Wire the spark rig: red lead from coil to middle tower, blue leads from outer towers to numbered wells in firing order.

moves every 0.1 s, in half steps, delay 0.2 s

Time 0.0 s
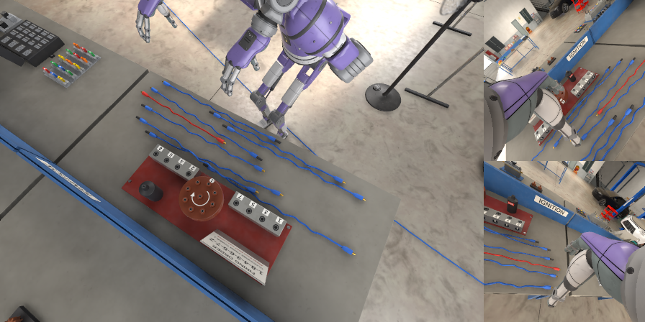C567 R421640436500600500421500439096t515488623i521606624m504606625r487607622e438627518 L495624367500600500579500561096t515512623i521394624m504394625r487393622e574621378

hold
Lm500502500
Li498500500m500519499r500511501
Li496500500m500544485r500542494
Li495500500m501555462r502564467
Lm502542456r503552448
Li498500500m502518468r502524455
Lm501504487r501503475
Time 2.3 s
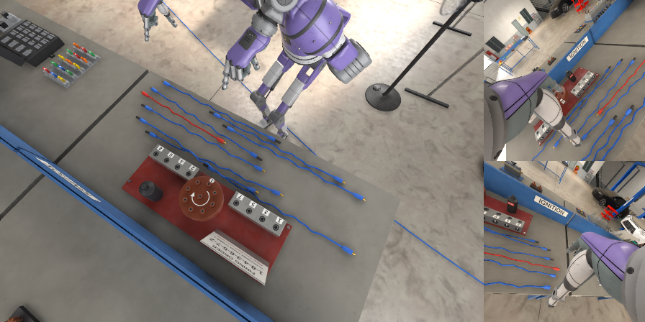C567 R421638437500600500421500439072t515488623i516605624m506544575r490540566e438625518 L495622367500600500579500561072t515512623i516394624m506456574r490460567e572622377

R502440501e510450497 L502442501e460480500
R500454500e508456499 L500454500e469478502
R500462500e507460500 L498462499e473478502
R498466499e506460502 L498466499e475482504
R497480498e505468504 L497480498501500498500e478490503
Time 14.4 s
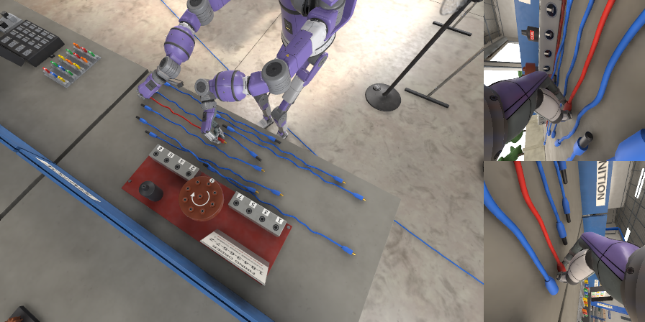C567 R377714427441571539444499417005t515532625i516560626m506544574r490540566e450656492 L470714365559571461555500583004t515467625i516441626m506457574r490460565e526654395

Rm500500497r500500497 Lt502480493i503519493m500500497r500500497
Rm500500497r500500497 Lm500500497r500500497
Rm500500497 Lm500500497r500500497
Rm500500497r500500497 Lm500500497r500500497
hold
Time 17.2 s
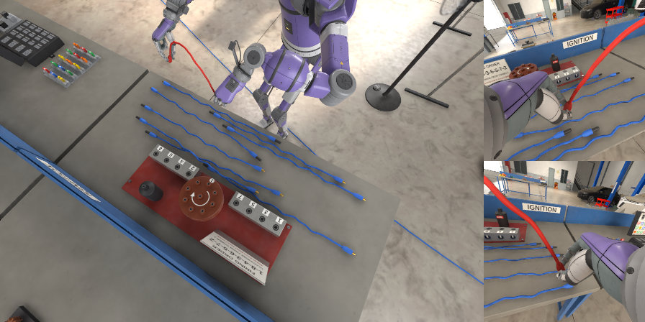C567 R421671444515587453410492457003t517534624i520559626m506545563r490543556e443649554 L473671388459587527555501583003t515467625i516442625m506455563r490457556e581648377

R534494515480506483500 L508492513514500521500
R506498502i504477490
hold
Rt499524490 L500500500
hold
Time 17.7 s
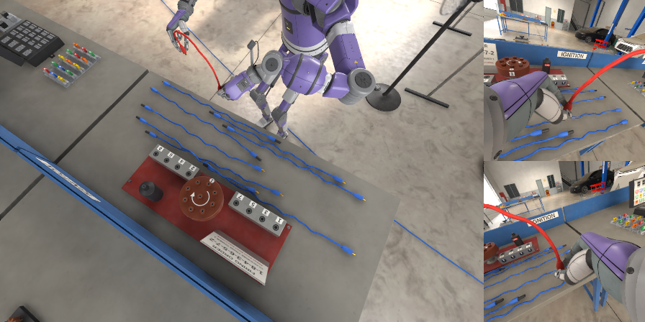C567 R432667448524571434406500466003t522534624i516559625m506545563r490543556e446649563 L475668393441570540556500583003t515467625i516442625m506455563r490457556e590648378

B501500501
B508502508
B521504521
Li505524489 B536508535
R494504491501500498500t499524491i503476489 B548511547
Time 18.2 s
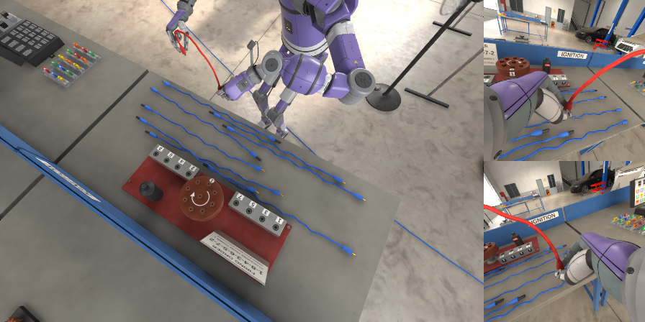C567 R432667446525571434407500464003t521534624i517559625m506545563r490543556e443649557 L476667391441571539555501584003t515467625i516442625m506455563r490457556e591648376

R495504494 B557514556
B561515561
B563515563
L500500500 B561515561
B553513553
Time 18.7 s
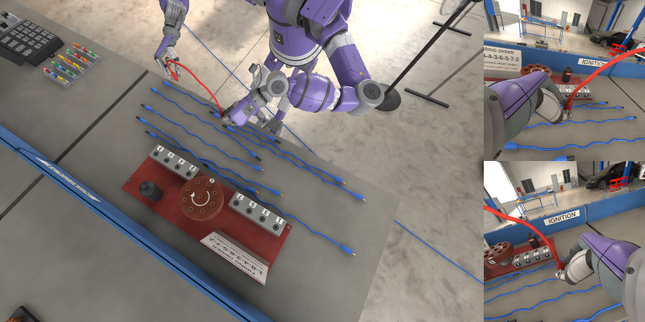C567 R428667401537571440415500448003t519534624i516559625m506545563r490543556e417649510 L481667356435571527539500592003t515467625i516442625m506455563r490457556e597648362

B545511545
Rt499524490 B532507533
B517504518
hold
hold
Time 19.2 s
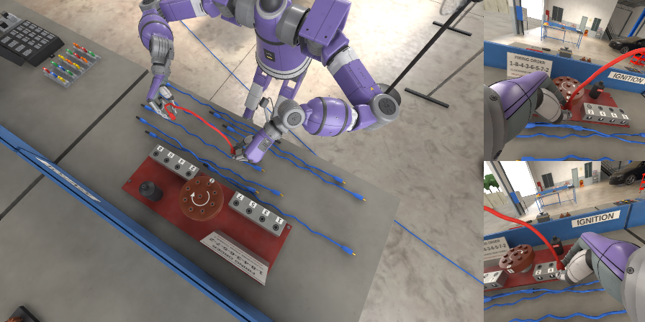C567 R431668362546571447424501435003t518534624i516559625m506545563r490543556e404649474 L490668325431571517524500597003t515467625i516442625m506455563r490457556e604648352

hold
hold
hold
hold
hold
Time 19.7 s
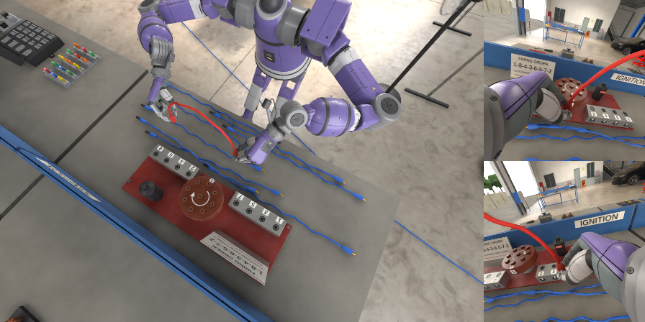C567 R431667362546571447424500435003t516534624i516559625m506545563r490543556e404649474 L491667325431571516523500597003t515467625i516442625m506455563r490457556e604648352

R469516492499512502500 L515514476499484502500
R440530477498522503500 L526528452497472500500
R431530449496522505500 L510528440497472500500
R438514419496518505500 L483514440500480500500
R443508405499516504500 L465508439500486500500
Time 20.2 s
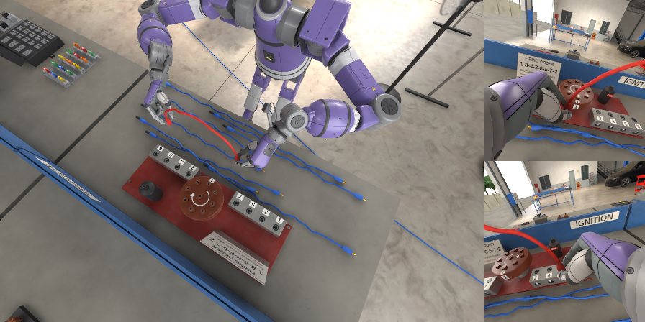C567 R423671359540571442418499442003t515534624i516559625m506545563r490543556e405652471 L494671319429571507511501599003t515467625i516442625m506455563r490457556e604650353

R443506403499516504500e512514407 L464506441497488500500
R446504405498516503500t505524490 L465506444497488500500
R449502405498514503500 L465504446499488502500e447510481
R458504406498514503500 L460504450500490500500e444506481
R469504407498512503500 L451504456499492502500e439508482
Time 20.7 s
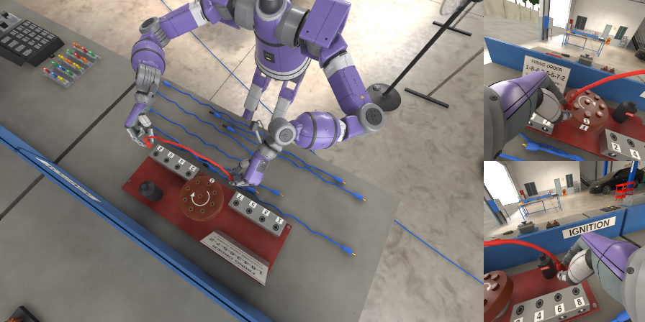C567 R408673335530571437412496453003t515534624i517559625m506545563r490543556e408657449 L485673304429570498499502600003t515467625i516442625m506455563r490457556e590655347

R491504416499508502500 L443506470498494499500
R508502419499504502500 L434504481
R522502424 L427502488499498502500
R529504427499502502500 L426506492
R525508446 L442508497
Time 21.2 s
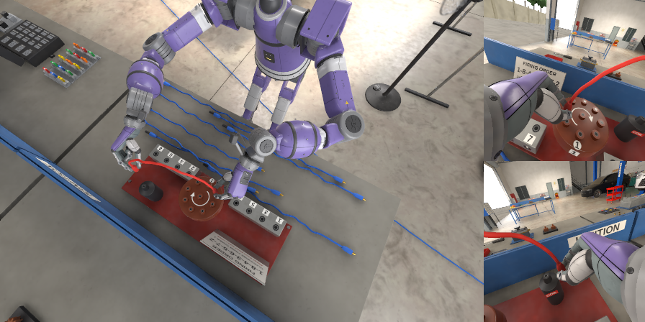C567 R404675313524571434409494460003t515534624i517559625m506545563r490543556e417656428 L471674295429571494494502600003t515467625i516442625m506455563r490457556e573658344

R517508468 L466510499
R507506488 L484508501
R504502495 Lt503473489
hold
hold
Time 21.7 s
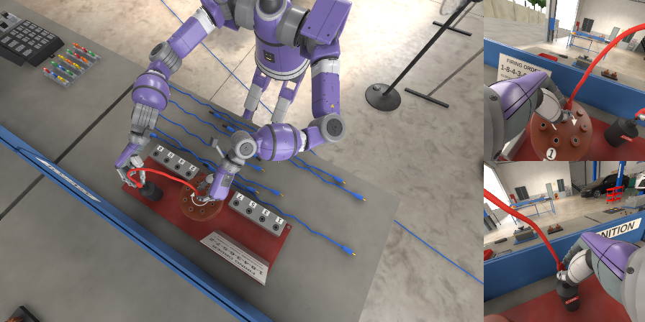C567 R408676303524571434408493460003t516534624i517559625m506545563r490543556e423656420 L460676294429570494494502600004t516467625i516442625m506455563r490457556e564659343

R498504503500500493500 L501502498500500497500
R496506505500500487500 L500504500501500496500
R496508505501500488500 L500506500
R499508502 L500508500501500498500
R500512500 L500512500
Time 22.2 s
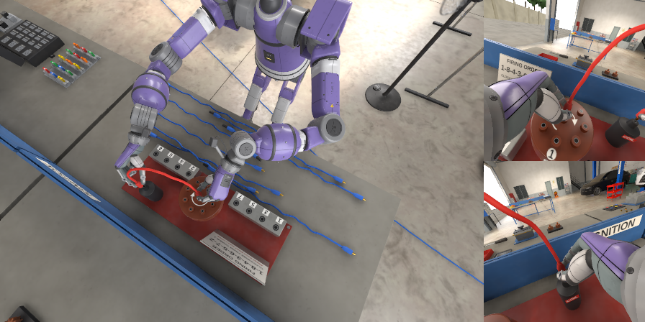C567 R408677304527570434408498460003t516534624i517559625m506545563r490543556e422656420 L461677294430571494494502600003t515467624i516442625m506455563r490457556e564659343

R500516500 L500516500
R500514500 L500514500
L500508500
R500508500500500500500
hold
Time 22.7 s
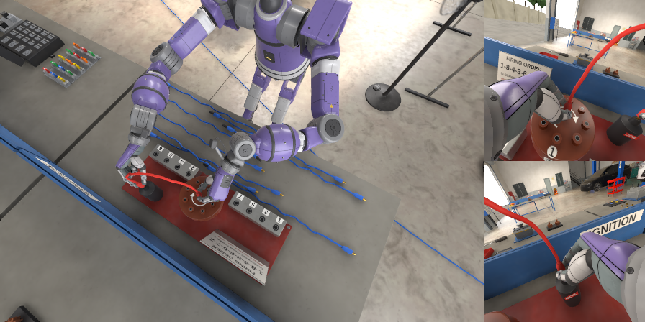C567 R408679304528570434408499460003t517534624i516559625m506545563r490543556e423657420 L461679294430571494494502600003t516467624i516442625m506455563r490457556e564660344

hold
hold
R501516498 L500514500e501498498
R501524498t503533484i506467482e500502500 L500524500t504464482i507532482
R501532498t503535482i507465480 L500532500t504462480i507535480
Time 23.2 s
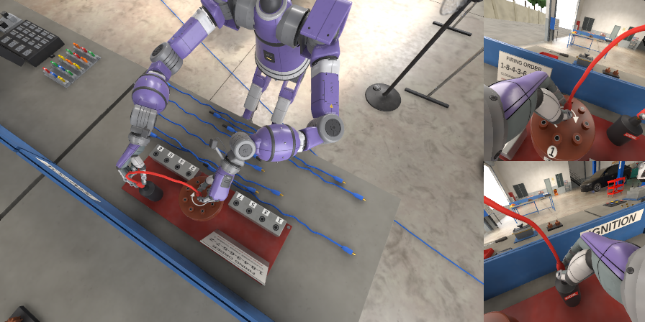C567 R408679304528569434408499460003t518534624i517559625m506545563r490543556e423657421 L461679294430571494494502600003t516467624i516442625m506455563r490457556e564660344

R498532499 L500532500t504462480
R498536499 L498532499
R500536497 L498532499
R500534497 Lt502464481i507537479
L498530499
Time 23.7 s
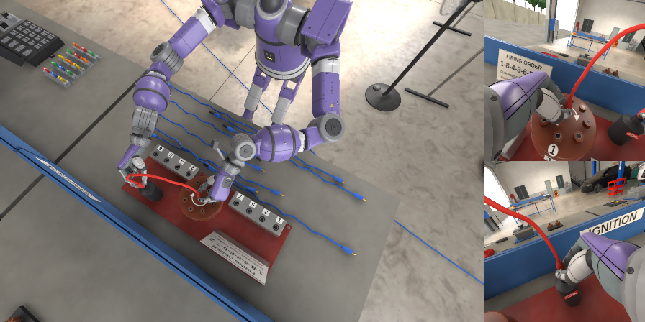C567 R408681304528568433408498460002t520535624i516559625m506545563r490543556e423658421 L461681294429570493494503600002t519465624i517441626m506455563r490457556e564661344

hold
hold
R500522497t499519493i503481492 L498514499t500480493i503520492
R500514500t499500500i500500501 L500506497t500499500i501500500
R500504500t500499500i500501500 L500498497t500501500i500499500
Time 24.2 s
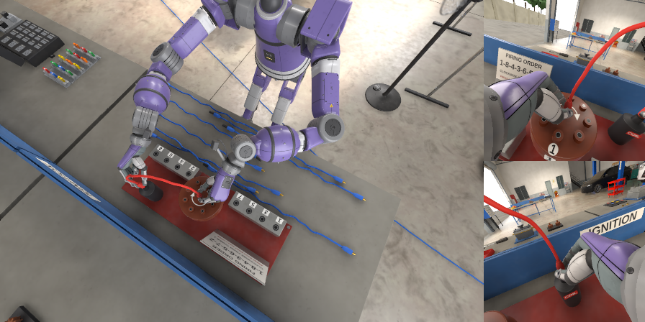C567 R408681304528568432408498460002t521535624i516559625m506545563r490543556e422658421 L461682294429570493494503600002t519465624i516441625m506455563r490457556e564661344

R500494500t500499500i500501500 L501490498t501501500i500498500
R500480497t499499499i500501499 L501482498t500501499
R498476499t500499499i500502499 L500476500502500501500t500501499i499498500
R500478500503500500500 L498478499503500502500t500502499i499497500
R498480499t500499500i500501500 L498482499
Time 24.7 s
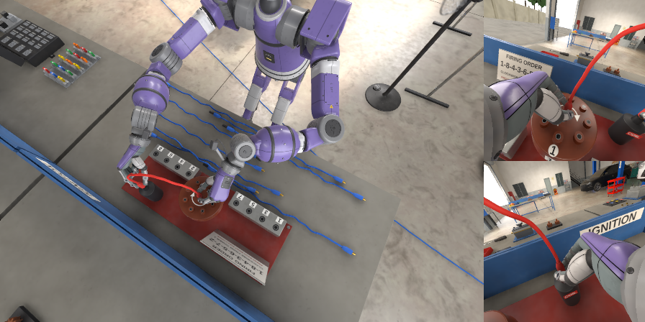C567 R408680304528570434408499460007t520531624i516561625m506545563r490543556e422657421 L461680294430571494494502600007t519469624i516438626m506455563r490457556e564660344

R500488497t499499501m500500502r500499502 L498490499503500500500t499501501i500499500m500501505r500502504
R501498498502500501500t497499501i500501501m500498506r500498506 Lt498500501m500501504r500501505
Rt496499501m500499504r500498508 Lt497500501m500501508r500501506
Rm500499507r500498506 Li499500500m500500505r500501506
Rt498500500r500499504 Lm500500503
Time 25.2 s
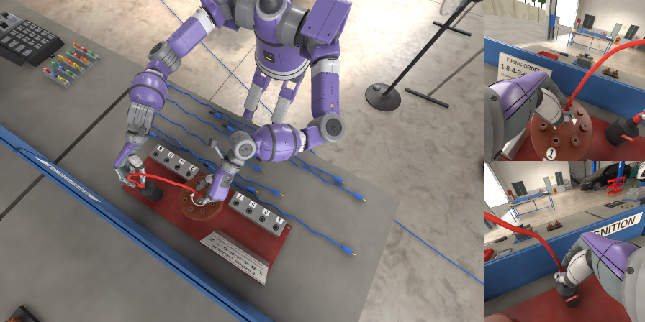C567 R407676304528571435408500460009t518530624i516564625m507544566r490541559e422655420 L461676294430571496494500600010t517470624i516436626m506456566r490458560e564658343

Ri499500500m500500505r500500503 Lm500500502r500501504
Rt499500500 Lm500500502
Rt499500500m500500502 L500504500m500500502
Lm500500502
Lm500500502
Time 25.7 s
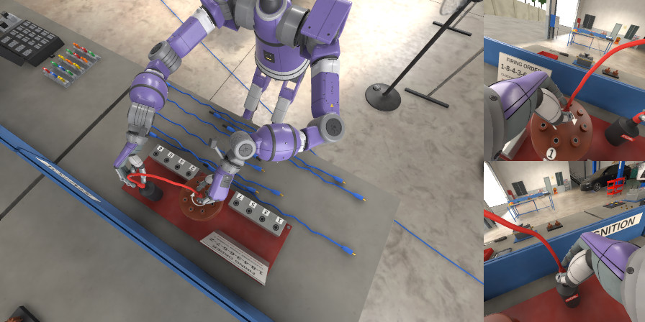C567 R408676304528571435408500460009t516530624i515564626m507544573r490540566e422655420 L461676294430571496494500600010t516470625i515435626m506457572r490460566e564659343

hold
hold
R501500498t500505500i501494500m500500501
R504500498
Rt500505500i501494500
R503502500t500505500i501494500
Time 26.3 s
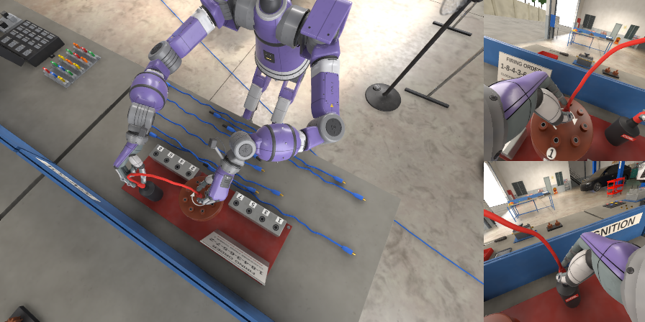C567 R408676304528571435408500460004t515533625i516560626m507543574r490540566e422655420 L461677294430571496494500600010t516471625i515435626m506457574r490460566e564659343

R502508501t500508498i501491497m500500499
R503514500t502521492i504478491m500500497r500500497
R500522500t504533484i507468482
R500530500t504539478i505462476m500500497r500500497
R500534500t503537479i502462475m500500497r500500497
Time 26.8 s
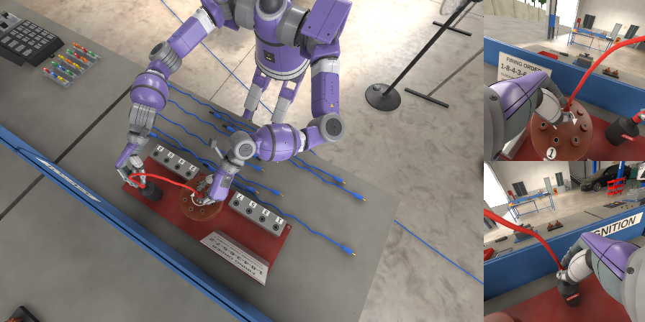C567 R408677304528571435408499460000t518536624i522557626m507543572r490541564e423655420 L461676294430571496494500600010t516471625i515435626m506457574r490460566e564659343

R500546500i506462476m500500497 L498502499
R498540499m500500497r500500497
R498542499m500500497r500501497
hold
Rm500500497r500501497
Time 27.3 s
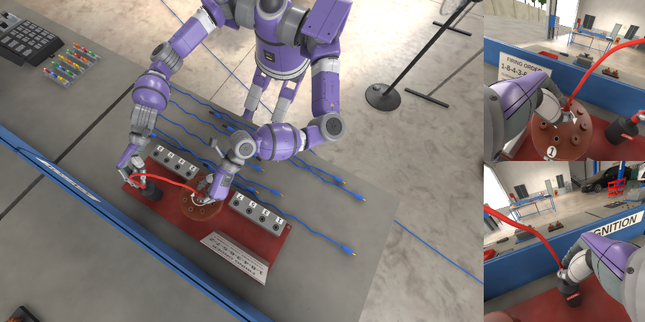C567 R408678304528569433408498460000t516537623i517558626m507544567r490541559e423657420 L461676295430571496494500600010t516471625i515435626m506457574r490460566e564659343

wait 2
R500528500506500499500t502520492i503479491 Lt499502500i500499500
R500514500503500500500t500499500i500499500m500500501r500500501 L498500499
R500504500i501501500e495494504
R499494502500500500500t501499500i501501500
R500490500t500499500i500501500
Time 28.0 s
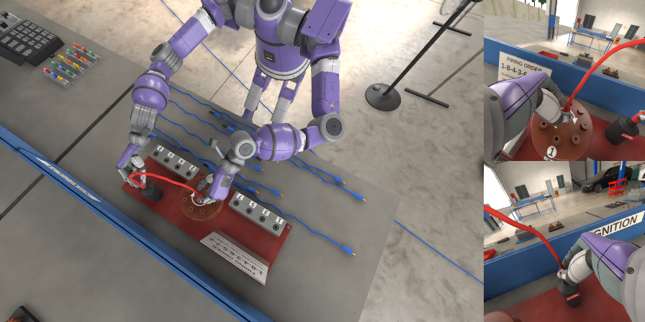C567 R408678304528569433409498459001t516535624i516559626m507543565r490542557e422657421 L461677295430571496494500600012t515472625i515435626m506457574r490460566e564659343

R498492503t500498500i500502500 L504498501
R492492521t500494500i500506499m500500502r500499503 L523494502
R481490543t499494501i499506500m500498504r500499505 L548490506e547488500
R471484573m500498504r500499506 L578484509e579484504
R469482594m499500506r500499505 L594484515e593484512
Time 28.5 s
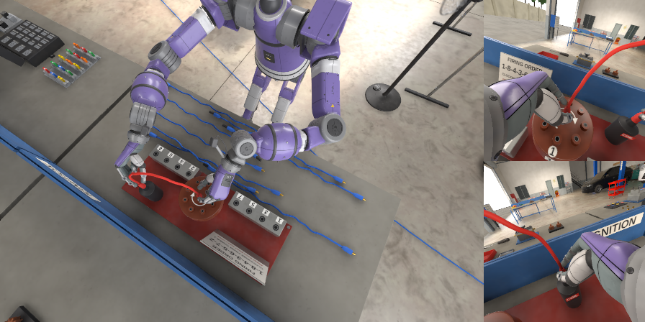C567 R407676307528569433409498459007t516531624i517563625m507543567r490541559e419656425 L464675295430571495494500600012t515472625i515435626m506457574r490460566e569658343

R490488610i499500500m500500503 L591488528e592488517
R521488613r500500502 L574486545e578488519
R548494613m500501502 L555494561e563490519
R561492613m500501501 L545492566
R562496611504498501500 L538496566500500497500
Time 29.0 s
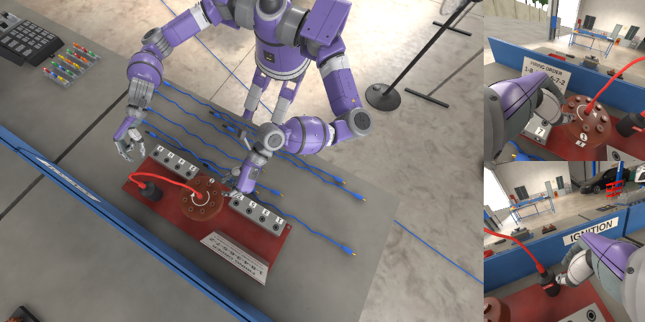C567 R406672331527569433408497460011t515528625i515566626m507542572r490540565e408658450 L484672302430571495494500600012t515473625i515435626m506457574r490460566e590655347

R557502607508498503500m500501501e485484584 L536500562500502493500
R539506594513496510500e487472570 L533506550498504483500
R521516586521492516500 L530514540498506473500
R498524573531488526500 L524522525496510462500
R479534559539486531500 L516532512493512452500
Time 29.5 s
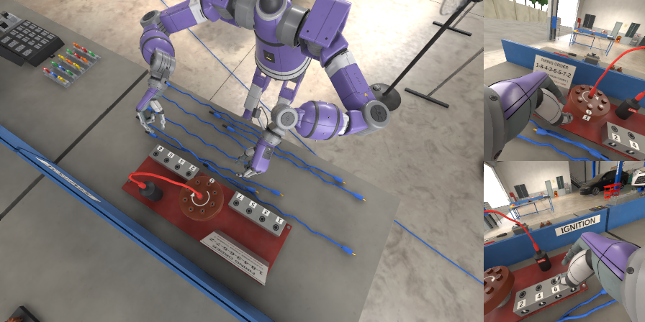C567 R419672358525574438409495458012t515528625i515566626m507543574r490540566e405653470 L494672317435576495495502600012t515473625i515435626m506457574r490460566e598652350

R459540545547482537500 L513542500490516443500
R444546535552480544500 L508548493489518434500
R437550531555480546500 L507550488490516430500e432494471
R434554531557480547500 L505554486488516429500e426494472
R434554531557480547500 L505554486488518429500e425496477
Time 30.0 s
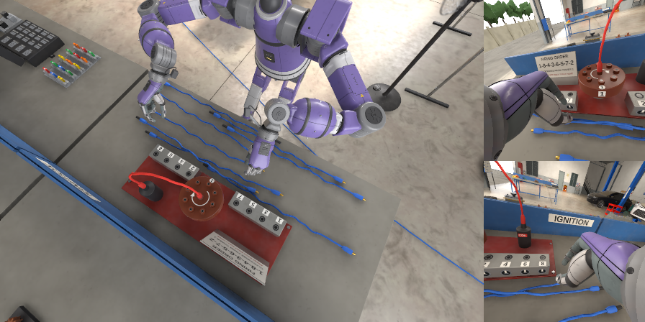C567 R410682373504596473419487442012t515528625i515566626m507544574r490540566e404649471 L500682318476597493511509599012t515473625i515435626m506457574r490460566e587651345

R435556534556480549500 L506558489488518426500e423504483
R438554533554480548500 L506556489488518429500e424504488
R436560535556480549500 L507560490488518429500e425508494
R436562532557478550500 L508562489488518429500e425510497
R442556531551480545500 L508556489488516436500
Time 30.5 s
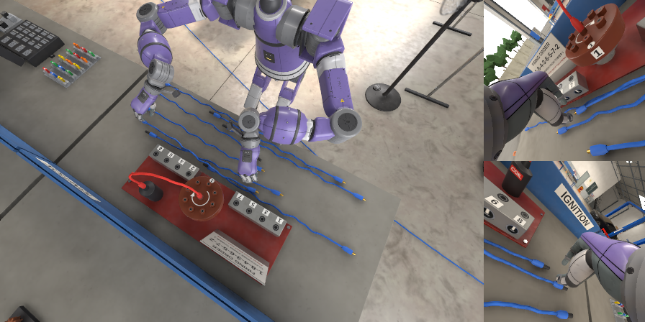C567 R392696383464592518436491423012t515528625i515566626m507544574r490540566e404651466 L504696315536591482531507595012t515472625i515435626m506457574r490460566e568651341

R464536521533488530500 L505536494491510458500
R486514509
hold
hold
hold
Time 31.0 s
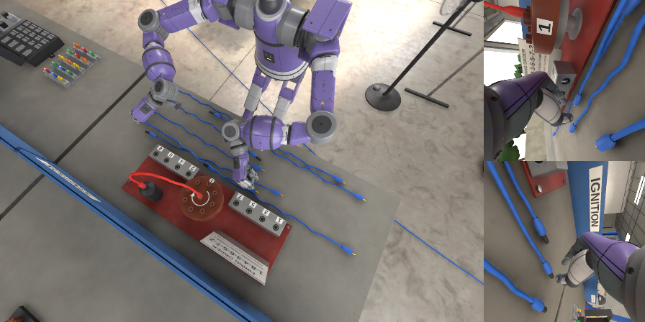C567 R381705389440570538447500415012t515528625i515566626m507544574r490540566e405654463 L506705312565570471541500591012t515473625i515435626m506457574r490460566e558653341

hold
R500518500 L494514491486510505500
R497534500501502498500e502506494 L490528480473518510500
R497542500 L490534480476516509500
R498532499 L492528487486508505500
